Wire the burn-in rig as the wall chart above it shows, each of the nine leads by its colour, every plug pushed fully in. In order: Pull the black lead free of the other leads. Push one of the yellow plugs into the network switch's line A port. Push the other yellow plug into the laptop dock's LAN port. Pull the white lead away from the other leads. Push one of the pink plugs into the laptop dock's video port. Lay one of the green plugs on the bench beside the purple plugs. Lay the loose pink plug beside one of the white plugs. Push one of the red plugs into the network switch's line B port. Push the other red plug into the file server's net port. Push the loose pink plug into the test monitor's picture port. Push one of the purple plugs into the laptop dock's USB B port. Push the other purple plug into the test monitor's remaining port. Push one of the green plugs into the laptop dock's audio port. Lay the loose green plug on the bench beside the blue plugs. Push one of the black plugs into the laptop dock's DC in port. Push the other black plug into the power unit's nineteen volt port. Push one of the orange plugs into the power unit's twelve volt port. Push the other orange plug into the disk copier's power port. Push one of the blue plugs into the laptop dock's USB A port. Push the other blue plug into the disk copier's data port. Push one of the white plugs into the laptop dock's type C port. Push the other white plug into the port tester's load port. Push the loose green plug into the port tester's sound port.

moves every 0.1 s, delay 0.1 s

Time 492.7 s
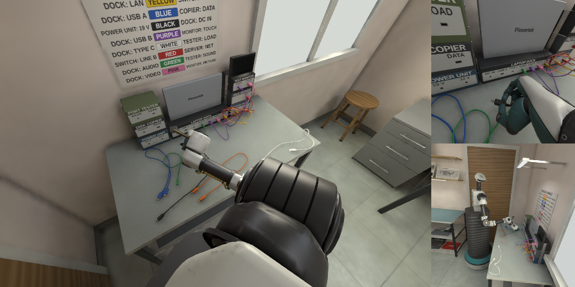C549 R465660383451587509519500598002t518535607i519557609m506545562r490542556l478541551e545626301 E444548

R499497501498508502500
R498496503498513503500
R497496504497517503500
R497495505496521504500
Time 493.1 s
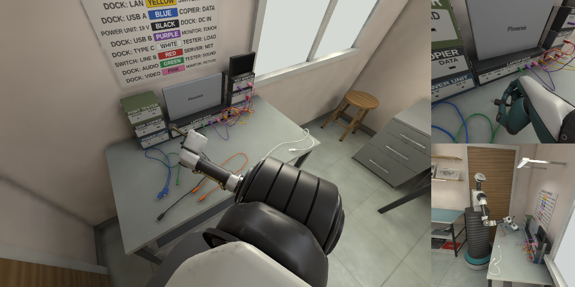C549 R465659384450585514532503595002t518535607i519557609m506545562r490542556l478541551e542627301 E444548

R497495506495524505500
R496497508495525505500
R494500511495525505500
R490506518495524506500
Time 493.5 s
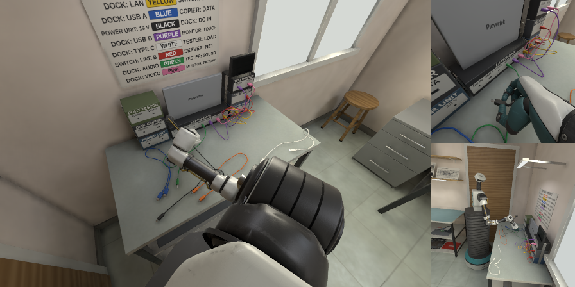C549 R464658388450583524559512580002t518535607i519557609m506545562r490542556l478541551e530630300 E444548

R486512524495523506500
R485517525496518504500
R486519522497513503500
R490516516498509502500
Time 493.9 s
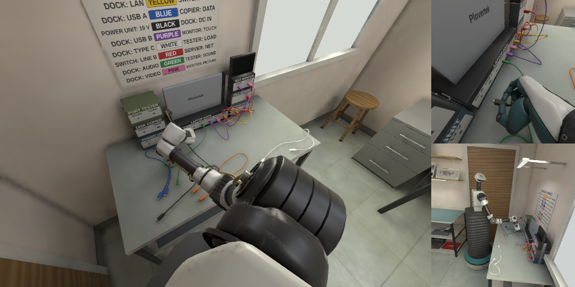C549 R458664398453582534581523555001t518535607i519557609m506545562r490542556l478541551e513627305 E444548

R494510510499506502500
R498503504
hold
hold
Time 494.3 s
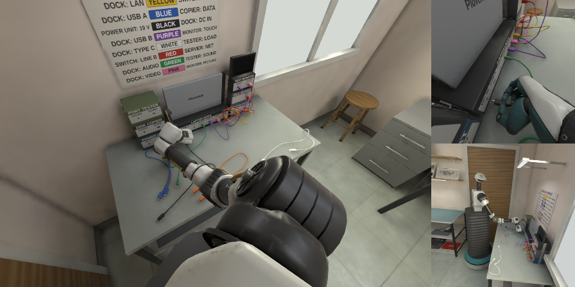C549 R456668403454581536584526548001t518535607i519557609m506545562r490542556l478541551e505624308 E444548

hold
hold
hold
R501498499
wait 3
R499498501500500499500
R498498503
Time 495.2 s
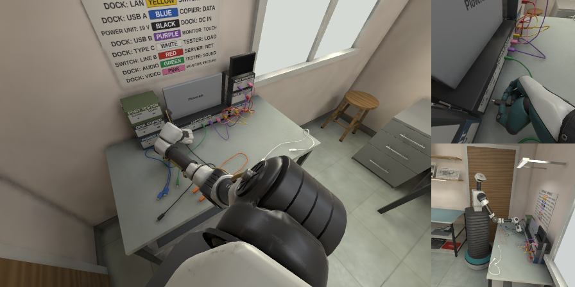C549 R456668403454581536584526548002t518535607i519557609m506545562r490542556l478541551e505624308 E444548

R497498504
R497498504
R497498504
R498498503
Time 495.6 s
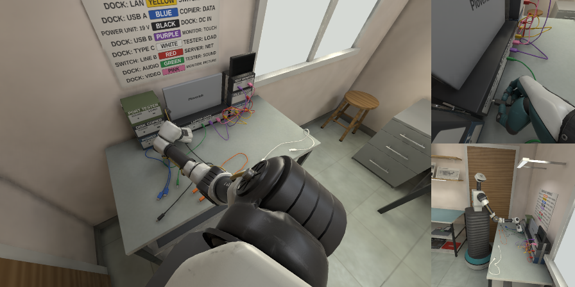C549 R455668405455582536584525548002t518535607i519557609m506545562r490542556l478541551e503622309 E444548

hold
hold
hold
R498497502
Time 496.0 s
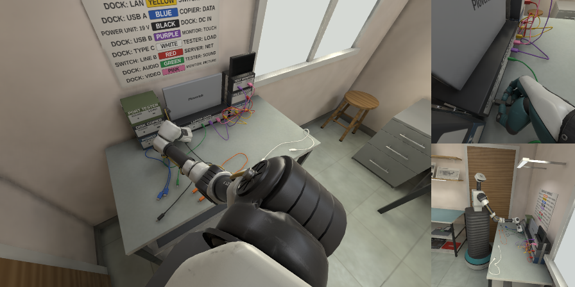C549 R454669406455582536584525548001t518535607i519557609m506545562r490542556l478541551e502622310 E444548

R496497504
R494496506
R493495507
R492495509
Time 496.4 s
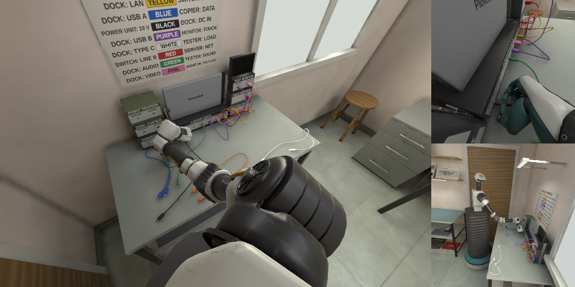C549 R454669407455582536584525548001t516535606i519558609m506545562r490542556l478541551e500621311 E444548

R491496510
hold
hold
Rt507520489i505478484r500501500
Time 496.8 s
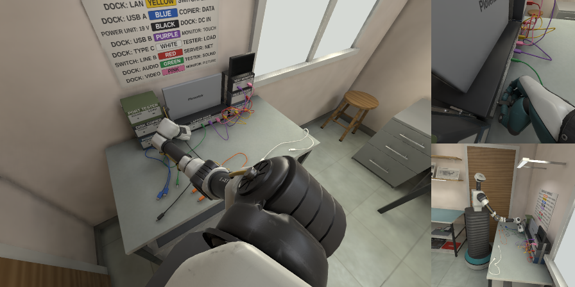C549 R452668409455582536584525548001t513536605i519558609m506545562r490542556l478541551e497619313 E444548

hold
hold
hold
Rt507521487
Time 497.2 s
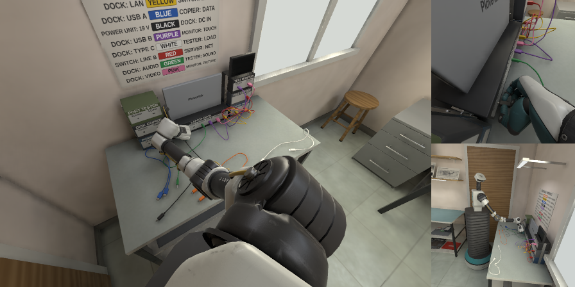C549 R452668409455582536584525548001t513536606i518558609m506545562r490543556l478541551e497619313 E444548

R496497502t507520488i505479485
R499498499500500500500t505514493i503486490m500499504r500499502l500499501
R501498496t505503498i501497496m500498507r500498506l501498506
Rt503497501i499504499m500499506r500498508l500498505
R502499496t503497501i499504499m500499508
R504500491t502497501i499504500m500500506r500499504l500500502
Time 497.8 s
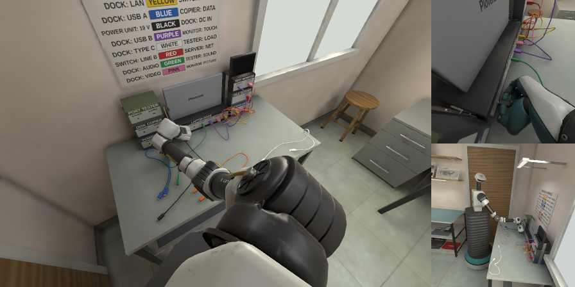C549 R453668408455582536584525548001t516535605i519559608m506543569r490541562l479539556e499619312 E444548

R505502485m500500503r500500502
R505503484i500500499m500501501l501500502
R504502488i500499500
Rt499500500l500500502
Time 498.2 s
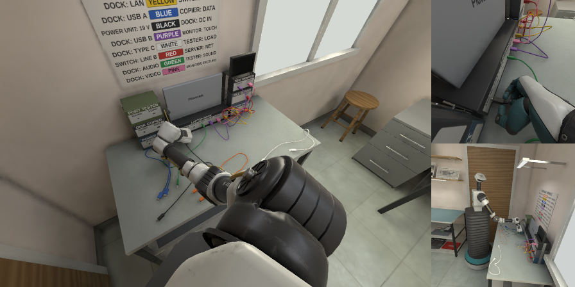C549 R455670404455582536584525548006t518532606i518563608m506543574r490540566l479539558e502622309 E444548

R500499497
Rt499502500i500498500l500500501
Rt500505500i501495500
Ri501495500
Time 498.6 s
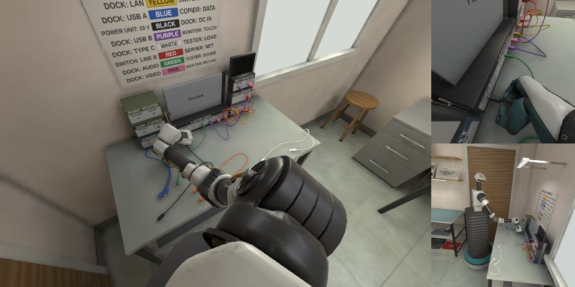C549 R455670403455582536584525548006t517532606i518562608m506544574r490540566l478539559e503623308 E444548

Ri501495500
Ri500495500
Rt500501500i500494500
Rt500498500i500498499
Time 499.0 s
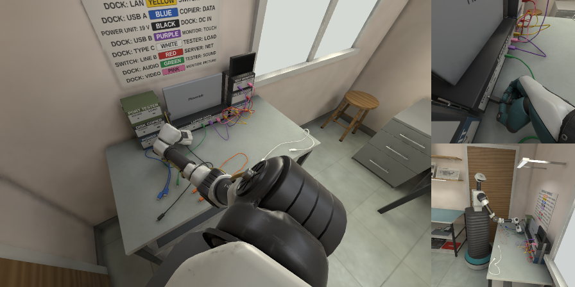C549 R455670403455582536584525548000t517537606i519556609m506544574r490540566l479539560e503623308 E444548

Rt501508495i502490494m500500498r500500498l500500499
Rt503517489i504483488m500500497r500500497l501500497
Rt503521486i505481485m500500497
Rt503520487i504482486m500500497r500500497l501501497
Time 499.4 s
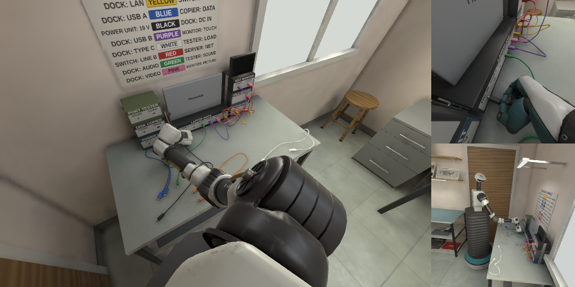C549 R455670402455582536584525548000t518538605i519552607m506544572r490540564l479539558e503623308 E444548

Rt503519488i504482487m500500497r500500497
Rt502515491i503486490m500500497r500500497l500500498
Rt502512493i503488492m500500497r500500497l500500498
Rt502515492i503486491m500500497l500500498
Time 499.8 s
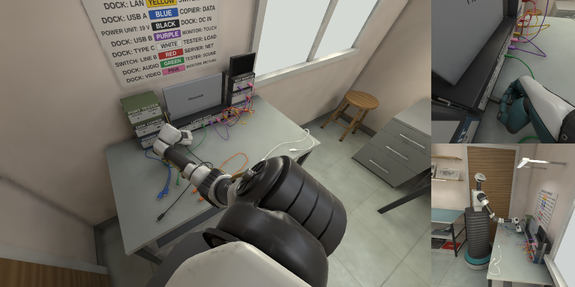C549 R455670402455582536584525548000t518538605i519552607m506544568r490540561l479540555e503623308 E444548

Rt502515491i503485490m500500497r500501497l500501498
R501498500t502516491m500500497l500501498
Rt503518489i504483488
R500497502t503520487i504481486m500501498r499501499l500501499
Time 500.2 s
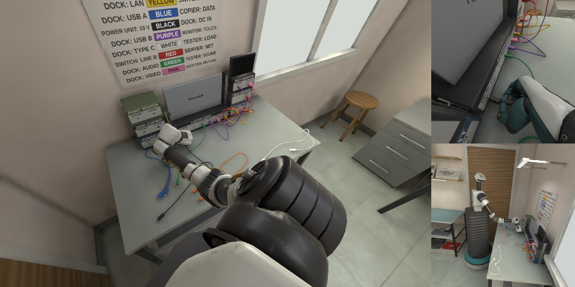C549 R455670403455582536584525548000t518538605i519552607m507544564r490541557l479541552e503623308 E444548

R498497504l500501499
R496496506r499501499
R495495507r500501499
R494495509
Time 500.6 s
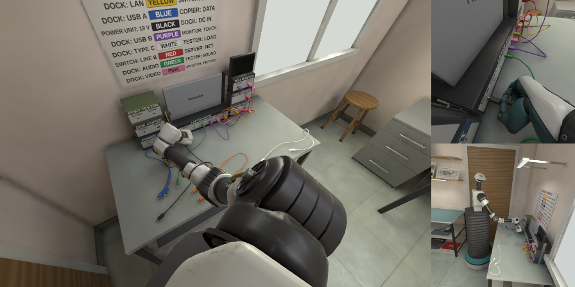C549 R455670404455582536584525548000t517538605i519552607m507545563r490542556l478542551e502623309 E444548

R493495510501500500500
R494496508
hold
hold
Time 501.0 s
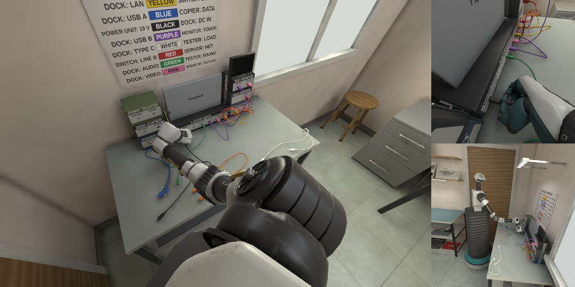C549 R454670405456582536585525547000t517538605i519552607m507545563r490542556l478542551e500622311 E444548

R497497503500500500500t503519488i504482487
R499497498t502512493i502490492m500499503r500499502l501499502
R500498497500501499500t501500499i500503498m500499507r500498506l501499503
Rt501493502i499510500m500500508l501498507
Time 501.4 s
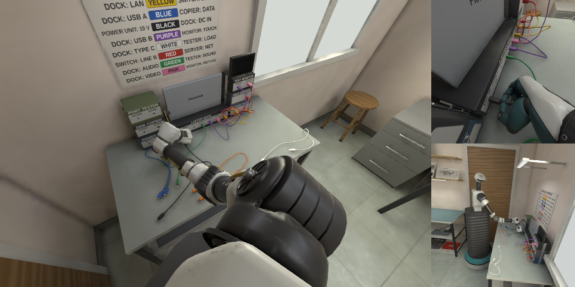C549 R455670405456582536585525547000t517538605i519552607m507544563r490542556l478542551e501622310 E444548

R499497497500500500500t500492503i498510501m500500506
R501495497t500492503i498508502m500500502r500500502l500499504
R502492497t500497500i499503500m500500504r500500502
R504488498t500500499i500499500m500500502r500500502l500500502
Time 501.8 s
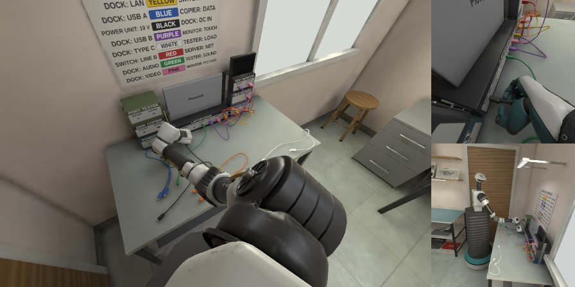C549 R455670404456582536585524547006t517532607i518562608m507544571r490540562l479539558e502622309 E444548

R505484496i500499500m500500502r500500502
R507480494500499500500t500499499i500501500r500500502
R509480488501495499500r500500502
R511481481502489498500t500499500
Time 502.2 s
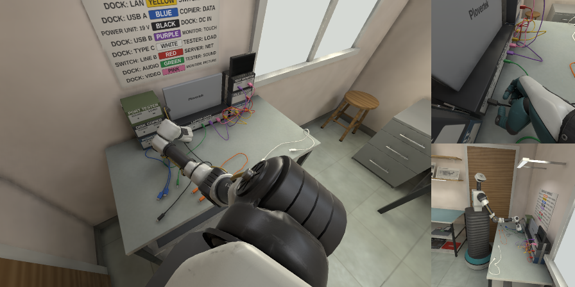C549 R457664402456582536585524547008t517530606i518563608m507544574r490540565l479539560e505623309 E444548

R513484472504483497500
R514486467504477497500
R513491467504474497500
R510494469505472497500
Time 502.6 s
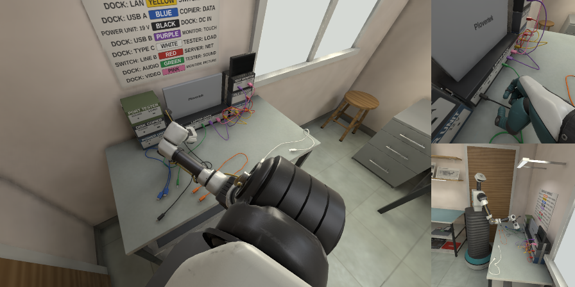C549 R462657392452583529572519567010t517530606i518564608m507544574r490540566l479539560e521629303 E444548

R507498472505472497500
R505501475504472497500
R504502476504472497500
R504502477504472497500
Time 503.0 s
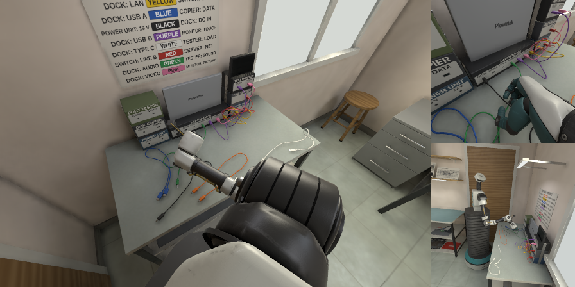C549 R465657380447584514540510591010t517530606i518564608m507544574r490540566l479539560e541629298 E444548

R504503477504473497500
R504503478504474498500
R503503481504477498500
R502502484503481499500
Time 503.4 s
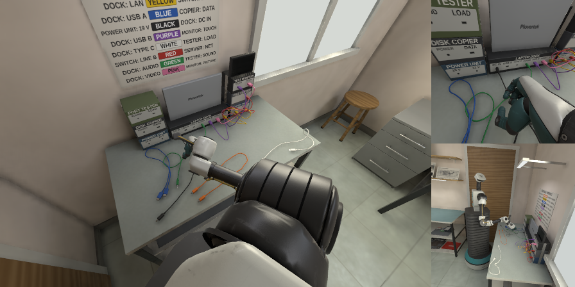C549 R467658370449586498502503600010t517530606i518564608m507544574r490540566l479539560e557622299 E444548

R501501489502487499500
R500500493501492499500
R499499496501496500500
hold
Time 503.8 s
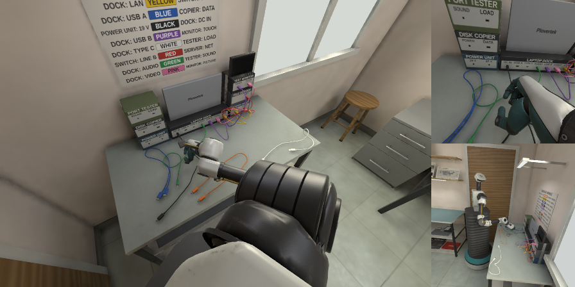C549 R467659364451587491481500598010t517530606i518564608m507544574r490540566l479539560e564618301 E444548

hold
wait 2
R499499500
R498500501
hold
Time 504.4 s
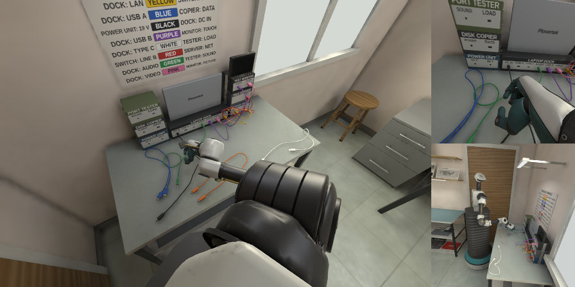C549 R467660364451587491480499598010t517530606i518564608m507544574r490540566l479539560e565617301 E444548

hold
hold
B502504500
B507515500
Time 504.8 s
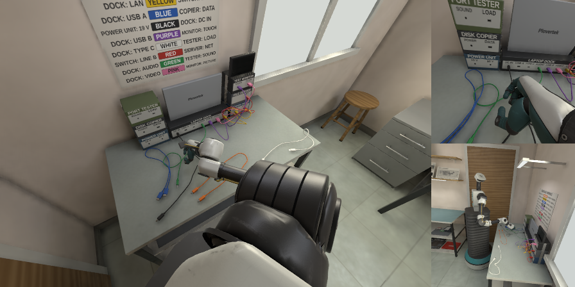C549 R467660364451587491480499598010t517530606i518564608m507544574r490540566l479539560e564618301 E444548

R498499498500500499500 B514529501
R494498497 B519540501
B521543501
B519540501
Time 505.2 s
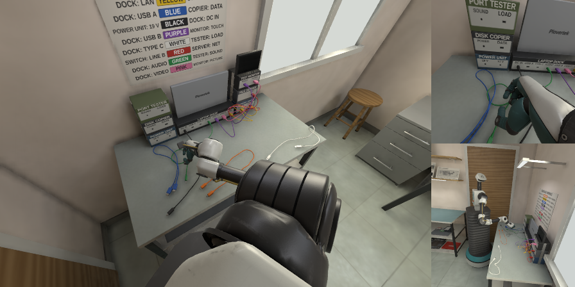C549 R466660363451587490480500598010t517530606i518564608m507544574r490540566l479539560e561619299 E444548

B514529500
B506514500
hold
hold
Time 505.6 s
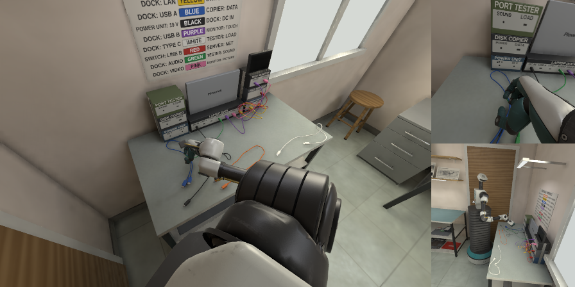C549 R469660365452587491480499598010t517530606i518564608m507544574r490540566l479539560e567617303 E444548

hold
hold
R495497496
hold
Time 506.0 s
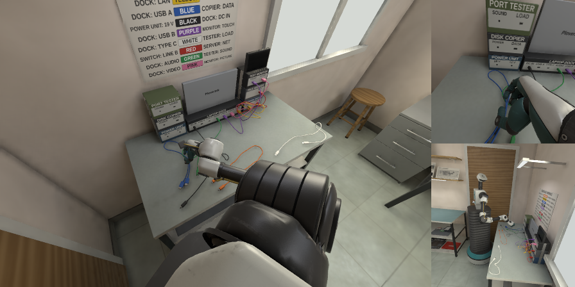C549 R467660364451587490480500598010t517530606i518564608m507544574r490540566l479539560e563618300 E444548

hold
hold
hold
hold
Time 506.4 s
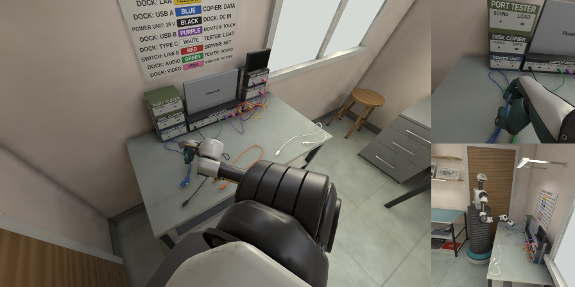C549 R467660364451587491480500598010t517530606i518564608m507544574r490540566l479539560e564618301 E444548

R500498492500497499500
R502498484501493498500
R505498473501488498500
R507497464501484497500
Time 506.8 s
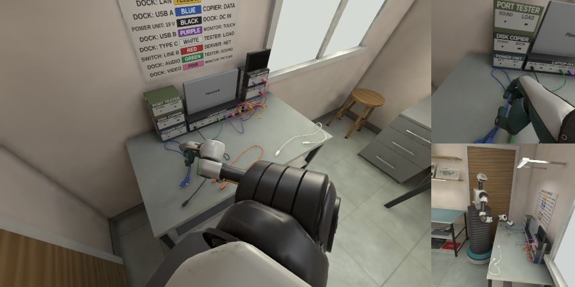C549 R468660360454588488474499596010t517530606i518564608m507544574r490540566l479539560e566616300 E444548

R509497454501480496500
R510499447501477496500
R510504445501476497500
R509509448500477498500
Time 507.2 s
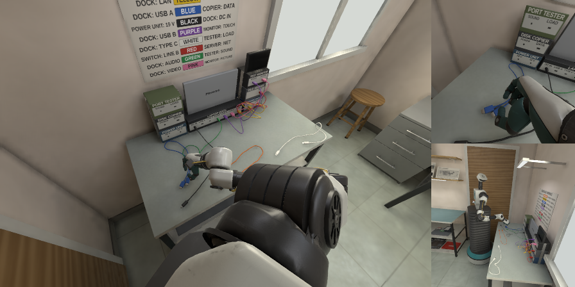C549 R473660340464590477446500584010t517530606i518564608m507544574r490540566l479539560e577608299 E444548

R505515458500480499500
R501519469499484500500
R498517481499490500500
R496513489499494500500
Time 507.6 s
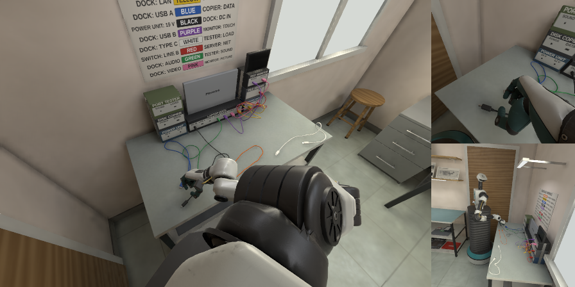C549 R476666324472591469426500568010t517530606i518564608m507544574r490540566l479539560e580609291 E444548

R497507495500497500500
R498502498
hold
hold
R493505493499500501500
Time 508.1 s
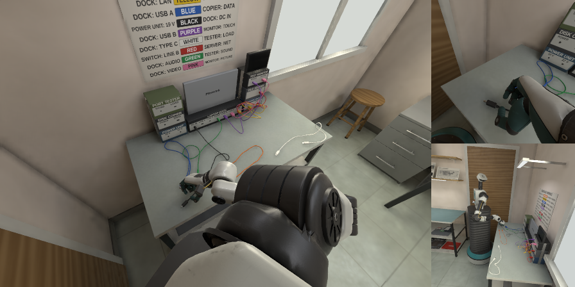C549 R475669321473591468424500565010t517530606i518564608m507544574r490540566l479539560e578612286 E444548

R488511487
R489512488
R494511493
R497508498
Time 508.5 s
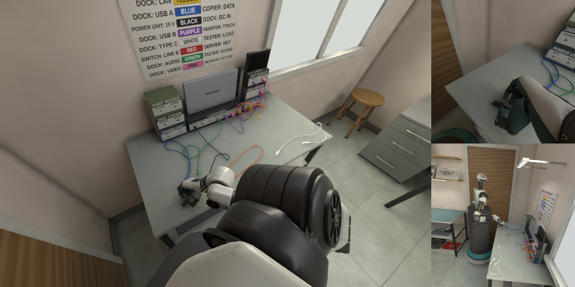C549 R472673318472590467424500565010t517530606i518564608m507544574r490540566l479539560e573619278 E444548

R499506500
hold
hold
R499500499
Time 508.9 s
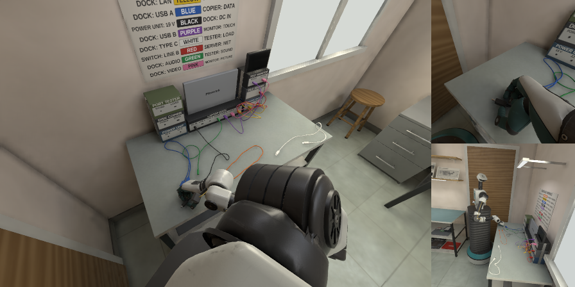C549 R472676317472590467424500565010t517530606i518564608m507544574r490540566l479539560e571621275 E444548

Rt500505500i500495500
hold
Ri500495500
Ri500495500
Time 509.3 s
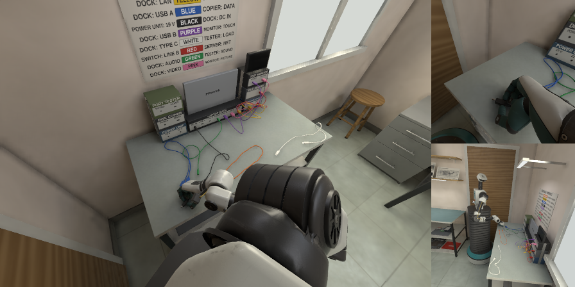C549 R472676317472590467424500565004t517533606i518561608m507544574r490540566l479539560e571621275 E444548

Rt500501500i501495500
Rt501501498i501497498l500500499
Rt501509494i502490493m500500498r500500497l500500498
Rt502517489i503484488m500500497l501500497
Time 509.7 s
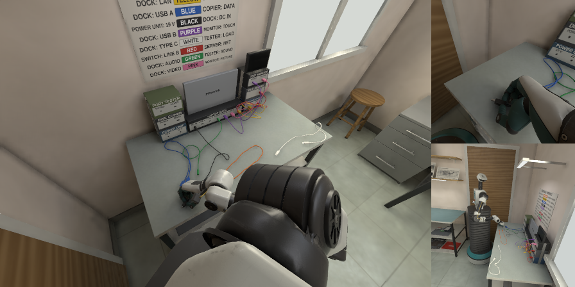C549 R472676317472590467424500565002t517534607i519557608m507544574r490540566l479539560e571621275 E444548

Rt502519489i504483488m500500497r500500497
Rt502520488i504481487m500500497r500500497l501501497
R498497500t503521488m500500497r500500497
R498496500i504480487m500500497r500500497l500500498
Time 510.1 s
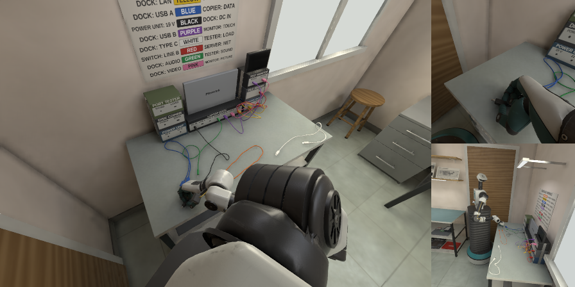C549 R472676317472590467424500565001t518535606i519557608m507544570r490540562l479540556e571621275 E444548

R498493500m500500497r500500497l500500498
R499491499
R499492499i504480485m500500497r500501497l500501498
hold
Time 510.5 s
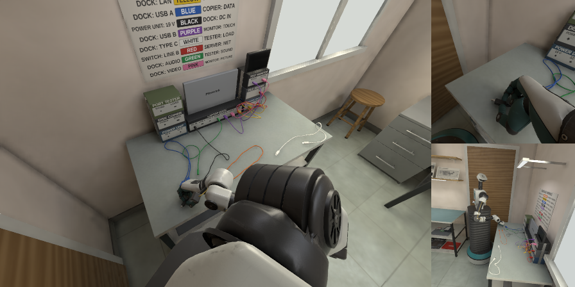C549 R472674317472590467424500565001t518535606i519557609m507544567r490540559l479540554e572620276 E444548

Rm500500497l500501498
hold
Rm500501498r499501499
hold
R499497500
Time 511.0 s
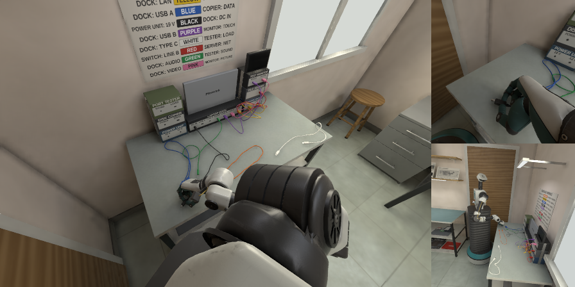C549 R472673317472590467424500565001t518535606i519557609m507545563r490542556l478541551e572620276 E444548

R499492501500502500500r500502499
R498484502500503501500
R498473503499506502500
R497463505499508503500
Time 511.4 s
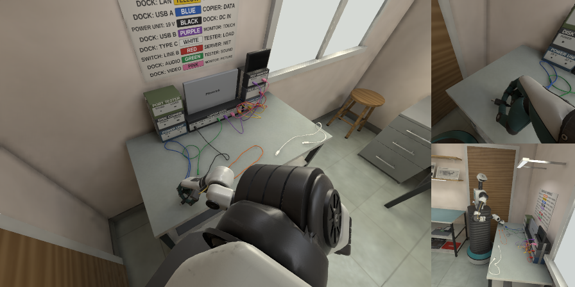C549 R472668318470590468426499567001t518535606i519557609m507545562r490543556l478542551e574618278 E444548

R496454509499511503500
R495449513499513504500
R493453517499515504500
R492459520499515505500
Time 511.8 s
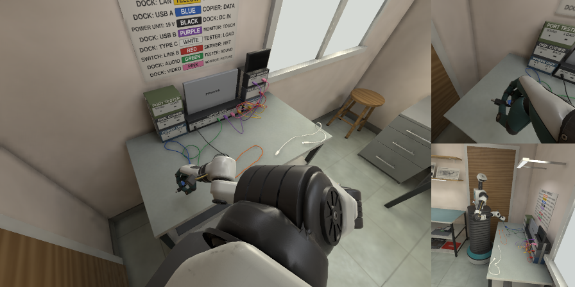C549 R471652322462588472436497577001t518535606i519557609m507545562r490543556l478542551e581609289 E444548

R490465526499517506500
R489471533498521507500
R488478540496524508500
R488486542496524509500
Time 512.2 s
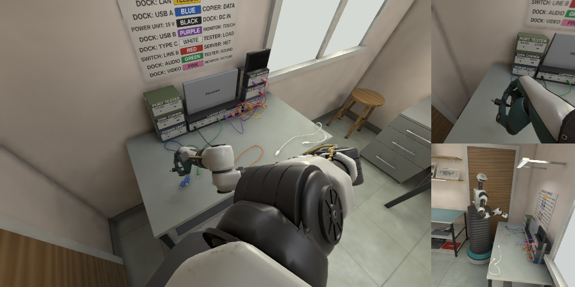C549 R466635335446583483462494593001t518535606i519557609m507545562r490543556l478542551e582594309 E444548

R488491542496525509500
R488496540496525507500
R486500540496525505500
R485505539496525503500
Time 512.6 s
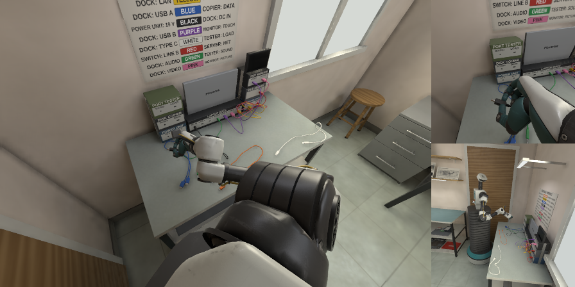C549 R461631354434575500498498600001t518535606i519557609m507545562r490543556l478542551e570612303 E444548

R484508538495526501500
R484511537495526499500
R484514534494525497500
R483518533493525496500
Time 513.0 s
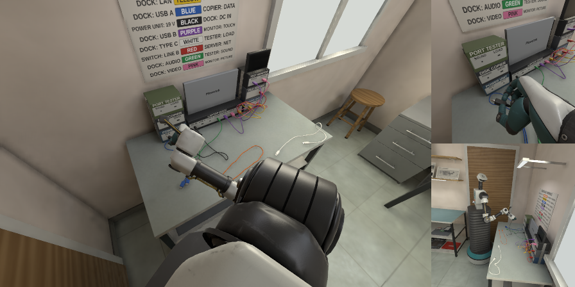C549 R456635372436575519534505594001t518535606i519557609m507545562r490543556l478542551e542630295 E444548

R483524532493525495500
R482532531493525494500
R483538527493523494500
R484541524493520495500
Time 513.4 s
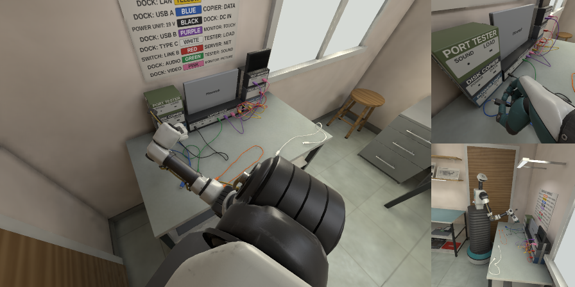C549 R450647386451581531565511575001t518535606i519557609m507545562r490543556l478542551e514631297 E444548

R487541520494518495500
R489536516495515495500
R491530511496511496500
R494521506497508498500
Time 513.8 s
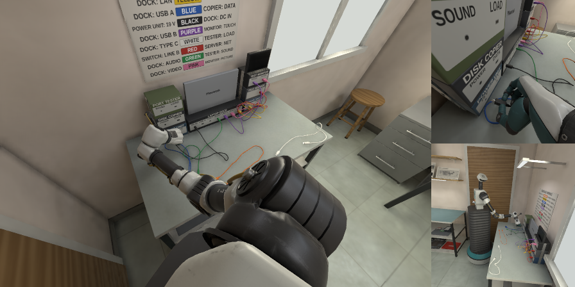C549 R446663395465587535582511556001t518535606i519557609m507545562r490543556l478542551e496624302 E444548

R497514502498506499500
R499505500
hold
hold
